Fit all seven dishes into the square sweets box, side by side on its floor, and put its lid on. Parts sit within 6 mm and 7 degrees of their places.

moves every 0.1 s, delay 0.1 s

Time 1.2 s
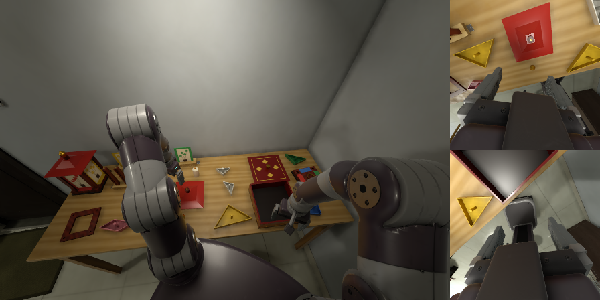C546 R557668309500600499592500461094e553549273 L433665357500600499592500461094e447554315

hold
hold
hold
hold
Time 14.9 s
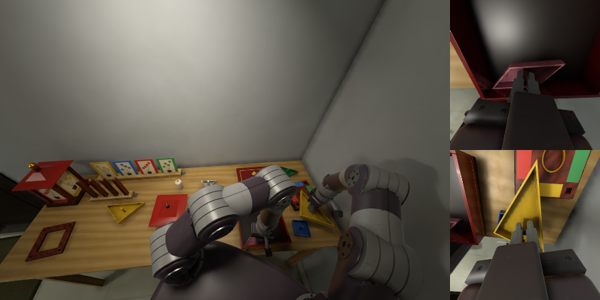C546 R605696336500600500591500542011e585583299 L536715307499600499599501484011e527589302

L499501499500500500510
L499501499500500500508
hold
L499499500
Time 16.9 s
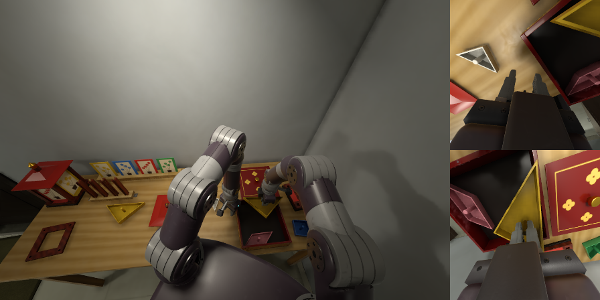C546 R545696345501600500498500600011e549581306 L500705338498600497572499430038e499578331

R487502502500495500500 L469498529500516499500
R495500500500498500500 L471498525501513500500
L474499522501510500500
L478500518501508500500
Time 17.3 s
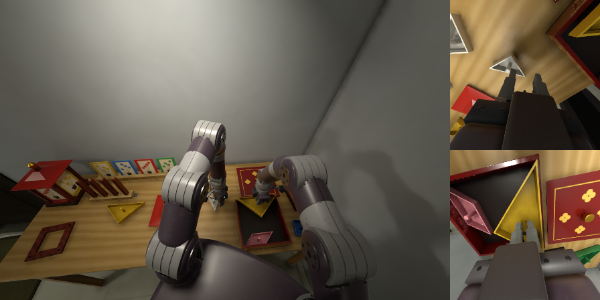C546 R540697346501600500491500600011e545582307 L487704350499600497555498416038e485578338

L483500515502506500500
L488499511503504500500
L492499506
L497499502
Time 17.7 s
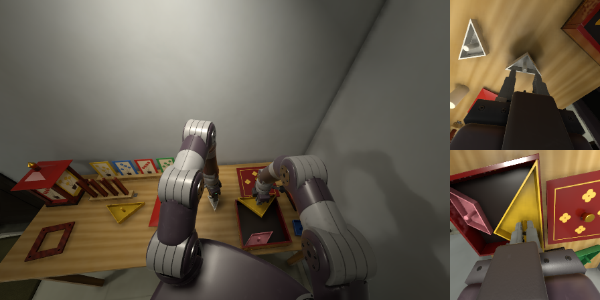C546 R540697346500600500491500600011e545582307 L480704356500600499548499412038e478579341

hold
hold
hold
hold
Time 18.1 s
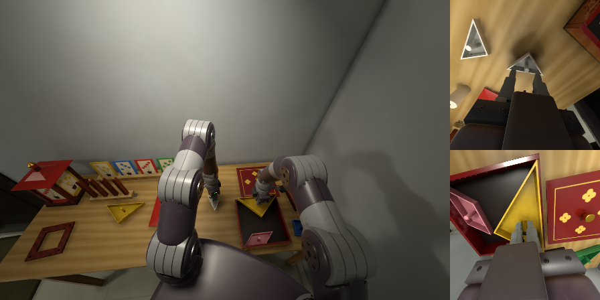C546 R540697346500600500491500600011e544582307 L480704357500600499548500412038e477579341

hold
R501499498 L502498498
R502499498
hold
hold
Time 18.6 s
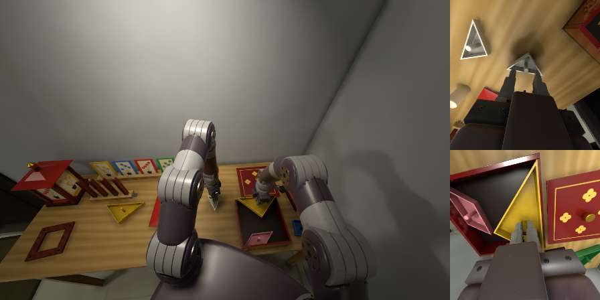C546 R540697346500600500491500600011e545582307 L480704356500600499548500412038e478579341

hold
R499502499 L501503499
R499506498501499501500 L502507498501501500500
R499510498 L502513498
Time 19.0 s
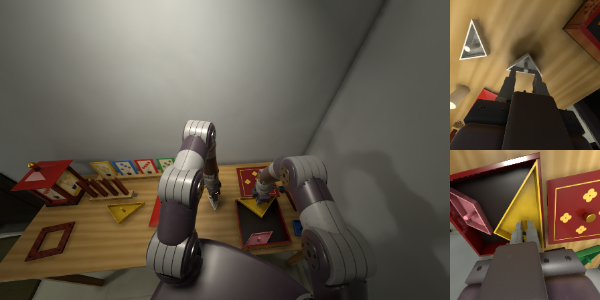C546 R540698346500600500491500600011e545582307 L480705356500600500548500412038e478580341

R500513499 L502517498
R500515499 L501518498
R500515499 L501517498500500500490
R500515499 L501513499
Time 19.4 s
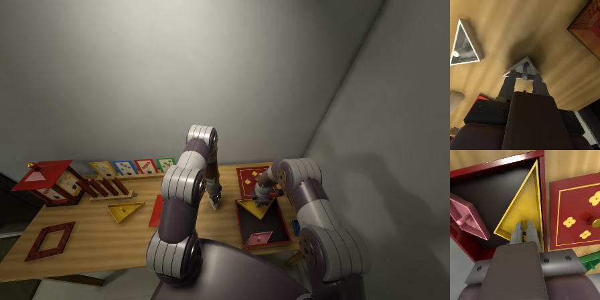C546 R540704345500600500491500600011e544587308 L481713356500600500547500412038e479586344

R500515499 L500508499
R500514501 L500503498
R499512502 L500500498500500500472
R500509501
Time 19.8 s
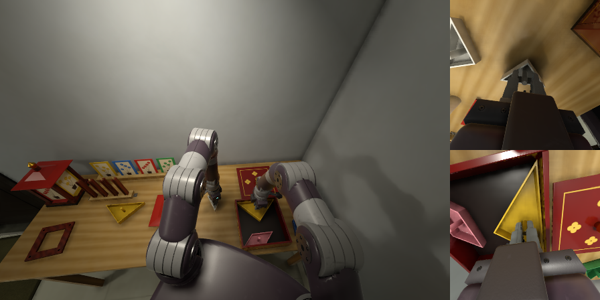C546 R539711346500600500491500600011e544593311 L481716356500600500547500412015e479590345

R500505500
R500501500
R500500499
hold
hold
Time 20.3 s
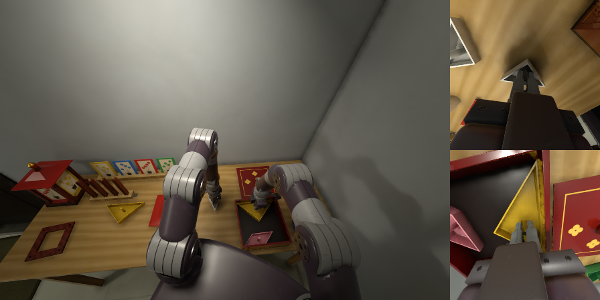C546 R539714347500600500491500600011e544596312 L481716356500600500547500412010e479590345

R500500499501500500510
R500500499501500500508
hold
hold
R501495499 L501493499
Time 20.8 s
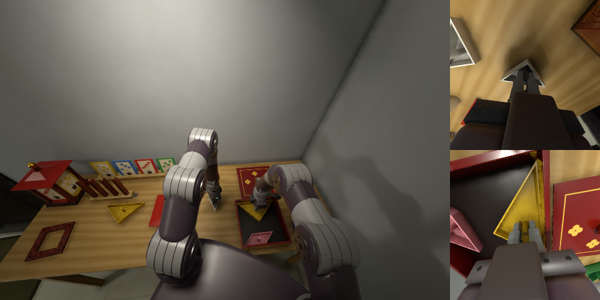C546 R539714347500600501491499600019e544596311 L481716356500600500547500412010e479590345

R501488499 L503481498500498500500
R501480498 L510470494500494500500
R501472498 L521462487500487500500
R511473494500505500500 L533463480500481500500
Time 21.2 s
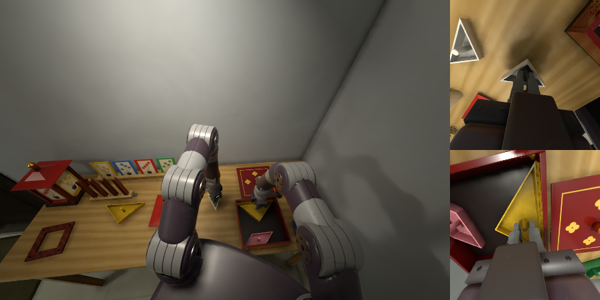C546 R539709346500600501491499600019e544592310 L483709355500600500551500414010e480583342

R527483486499512500500 L544471474500476500500
R542492479499521500509 L551481470499472500500
R551497476500530500500 L555489468499469499500
R553499474500535500509 L556494468500468499500
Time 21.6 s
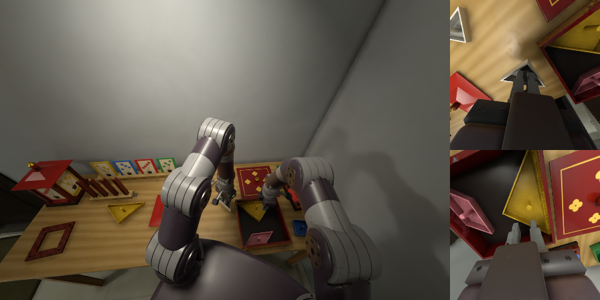C546 R550701342500600501509499600028e551583307 L500697345499600500577501437010e494572330

R551499474499537500500 L555498467499468499500
R549499475499537500500 L554500467499469499500
R546500478500535499500 L552500468500472499500
R542500479499530499500 L547500472500477499500
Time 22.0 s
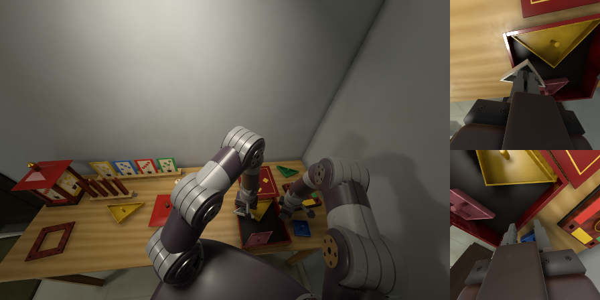C546 R572701331499600501559500581037e567580303 L523696332499600500598501479010e510571318

R538499482499525499500 L540501476499483499500
R533500484500520499500 L530503481499488499500
R527501487500514499500 L521503486500492499500
R519504491500510499500 L512502492500496499500
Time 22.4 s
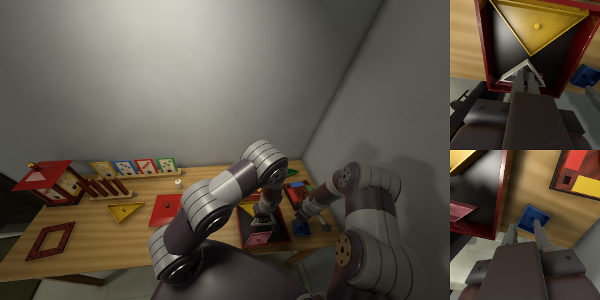C546 R589701323499600500585500552037e578580298 L540696322499600500600501506010e520574309

R511507495500506499500 L505501497
R504507497499504499500 L500500499
hold
R499500499500500500500
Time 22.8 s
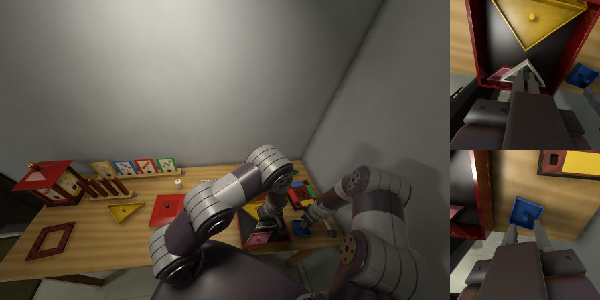C546 R595704320500600500591500542037e583582297 L544697320499600500600501510010e521575307

hold
hold
hold
hold
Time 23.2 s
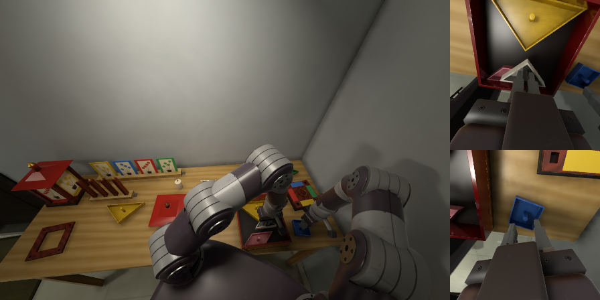C546 R595704320500600500591500542037e583582297 L544697320499600500600501510010e522575307

hold
R498498501 L497499500
hold
L498500500
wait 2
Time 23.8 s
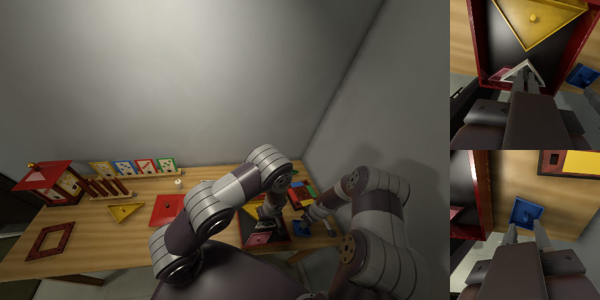C546 R595704321500600500591500542037e583582297 L543697320499600500600501510010e521575307

R499503501 L499502500
R499507502 L500507500
R499512502 L500511500500501500500
R499517501 L500513499
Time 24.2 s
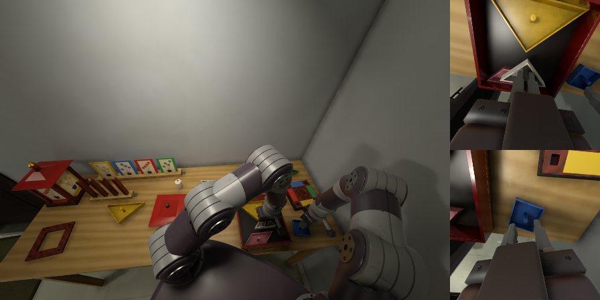C546 R595706321500600500591500542037e583584298 L543699320499600500600501510010e522577308

R499518500 L499515499
R499516501501500500491 L499516499
R499512500 L499516499
R499508499 L498516499
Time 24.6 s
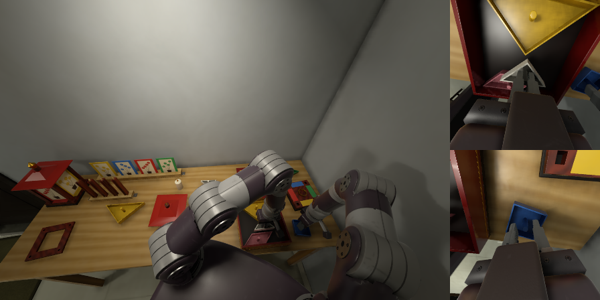C546 R595714322500600500591500542028e584591300 L543706320499600500600501509010e525582309

R499504499 L496514498
R499501499500500499472 L494512496
L496509496
L498506498
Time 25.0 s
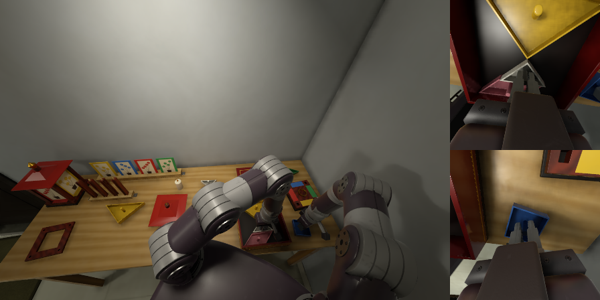C546 R595716322500600500591500542011e585593301 L542712319499600500600501509010e526588310

hold
hold
L499501500500500500510
L499501500500500500508
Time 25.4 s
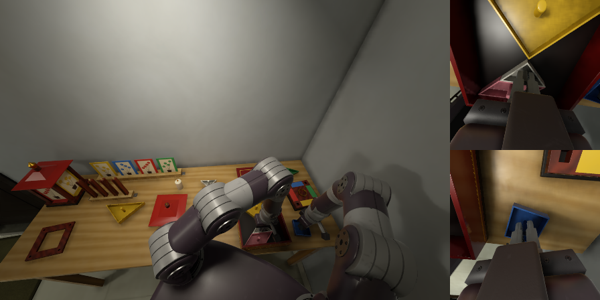C546 R595716322500600500591500542011e585593301 L542714319499600500600501509010e527589310

hold
hold
R499497500 L499498499
R499489500 L499487499
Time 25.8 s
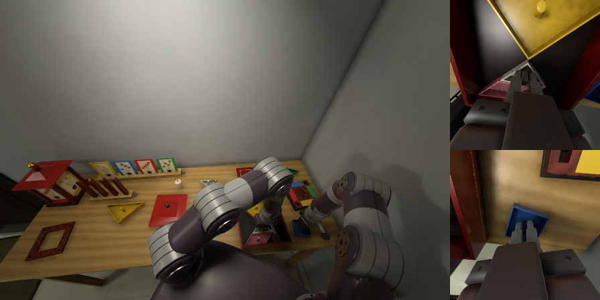C546 R595716322500600500591500542011e585593301 L542714319499600500600501509019e527589310

R498479500500501500500 L496475500
R496467499500503500500 L481472502
R491459500500505500500 L465475504
R477462504500510500500 L451481506
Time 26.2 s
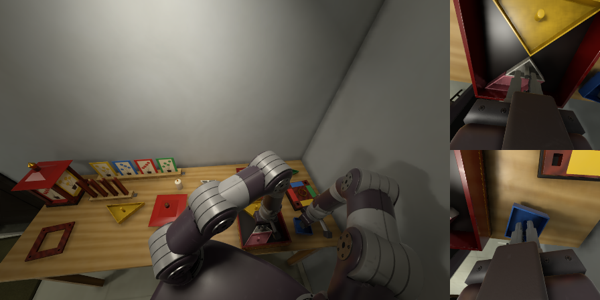C546 R594708322500600501592499540011e583585299 L539706319499600500600501509018e523581309

R465470507499516501500 L441488508500500500503
R459483508499519501500e485489499 L437493509e469489527
R456494508500519501500e472494507 L436496509e466493530
R455499508500519500500e484498505 L436497509e459497530
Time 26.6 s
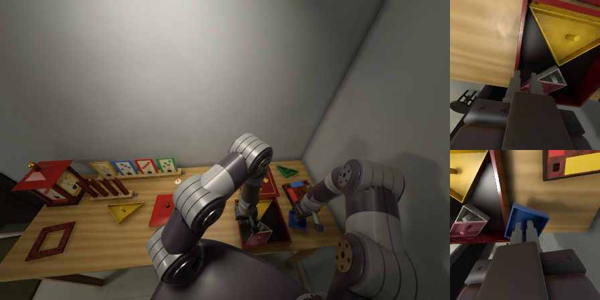C546 R582696325500600500598500520011e573575297 L516700323500600500600500509021e511574318

R456500507500519500500 L435498509500500501505
R458500507500516500500 L435500507
R463501506500512501500 L436500508501500501503
R472503504500509501500 L435500508
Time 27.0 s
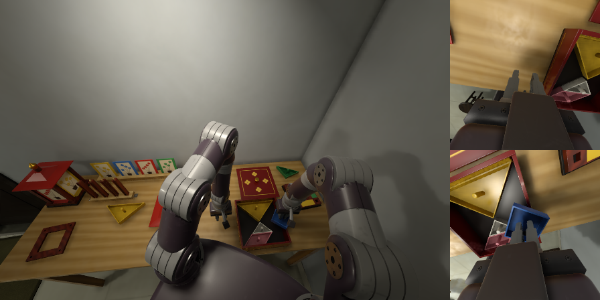C546 R564697328501600500600499493011e560575300 L488700326501600499600499509026e490574331

R481503503500505501500 L436500508501500501503
R490502501500502500500 L436499507
L436499507500500502504
L436499508
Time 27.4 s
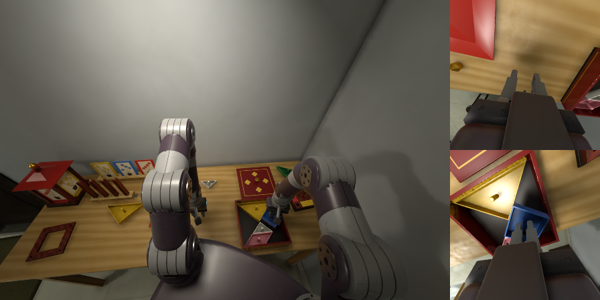C546 R555698330500600500599500485011e554577301 L461700330502600500600498509032e460574336

L436499508
R501499499 L436500508
L437500508
L438499508
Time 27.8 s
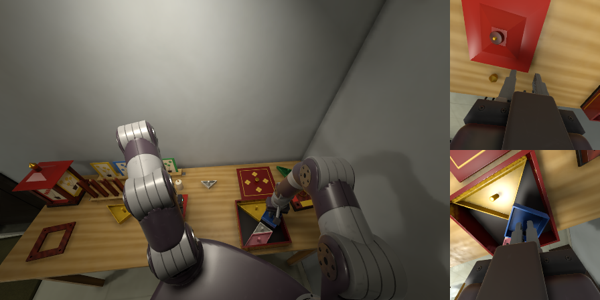C546 R555698330500600500599500484011e554577302 L433701334501600499600499509036e435574330

L437499508
L435498508
L435499507
L435500507
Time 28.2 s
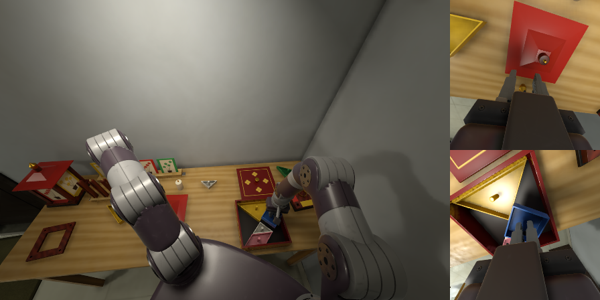C546 R555698330500600500599500484011e555577302 L406701338501600500600499509036e420577323

L436500507
L440500507
L445501506
L451502505
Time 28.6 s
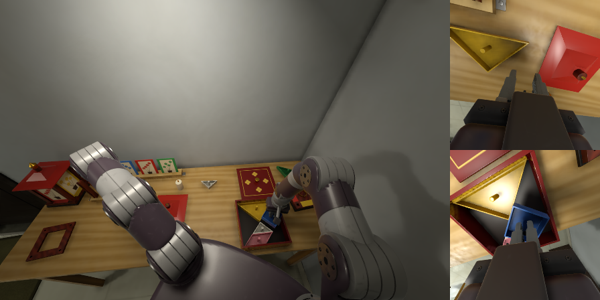C546 R555698330500600500599499484011e555577302 L379701342501600500600499509036e408585319

L457503505
L465505504
L472506503
L480507502
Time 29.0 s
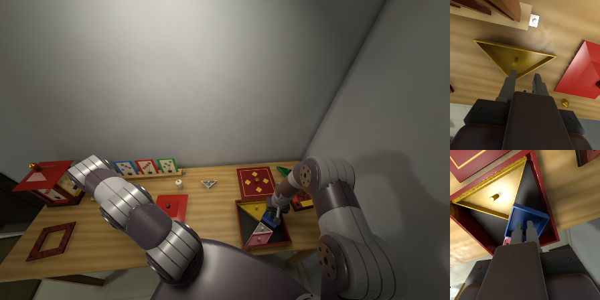C546 R555698330500600500599499484011e555577302 L360703345501600499600499509036e401597318

L488507500
L495504499
L499500499500500501500
L500499499
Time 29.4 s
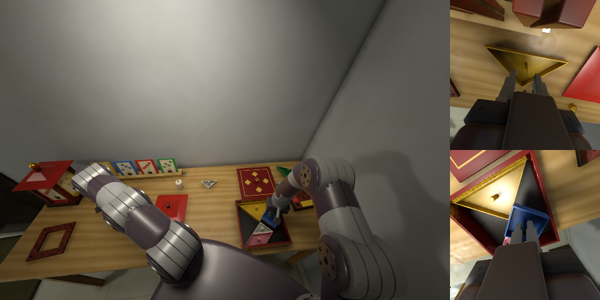C546 R555698330501600500599499484011e555577302 L354706345501600500600499509036e399604317

hold
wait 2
R501499498 L501498499
R502499498
hold
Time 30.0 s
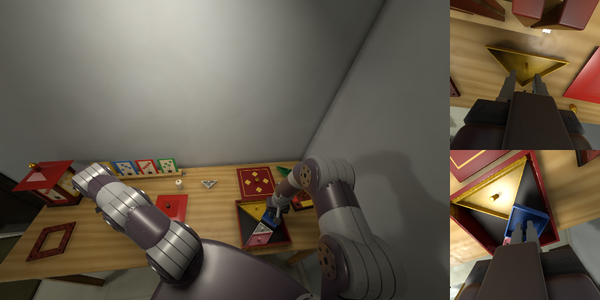C546 R555698330501600500599499484011e555577302 L354706345500600499600500509036e399604317

hold
hold
R501504500 L501503499
R502509501501501500500 L502507499
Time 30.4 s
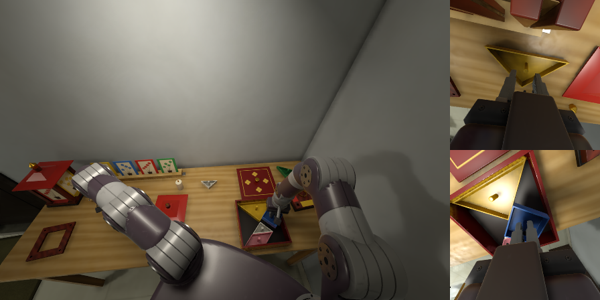C546 R556698330501600500599499484011e555577302 L354706345500600499600500509036e399603317

R502512501 L502512499500501500500
R502513501 L502516499
R501515500 L502518499
R501515499 L501517499501500501491
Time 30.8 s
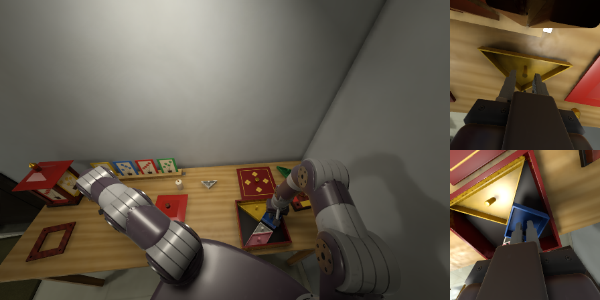C546 R556704330501600500599499484011e556582304 L355713345500600499600500508036e399608318

R501515499 L501513498
R501515499 L501508498
R500514499 L500503499
R499513500 L500500499500500500472
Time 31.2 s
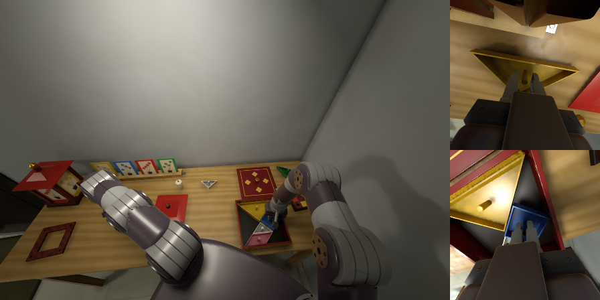C546 R557712330501600500599499484011e556588307 L355718345500600500600500508027e398613318

R499509500
R499505499
R500502499
hold
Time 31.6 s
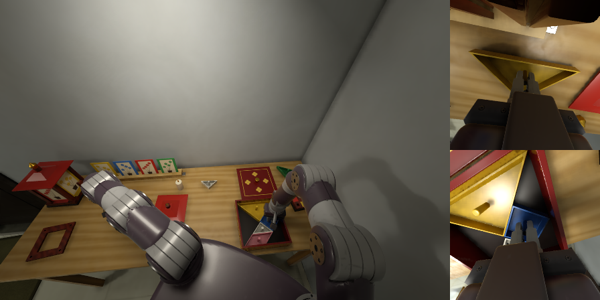C546 R556715331501600500599500484011e556592308 L355718345500600500600500508011e398614318

hold
R501500499500500500510
R501500499500500500508
hold
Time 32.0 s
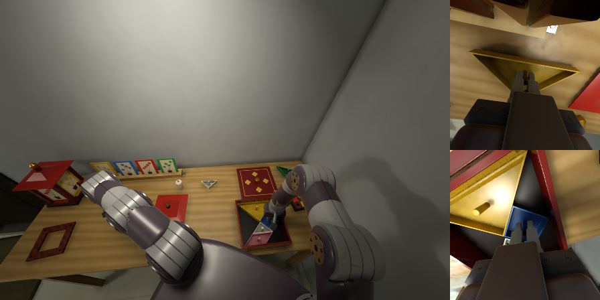C546 R556716331500600500599500484021e556592308 L355718345500600500600500508011e398614318

hold
R500492498 L501489499500500499500
R500478498 L500472499499500497500
R509470498500503501500 L504456499497499496500
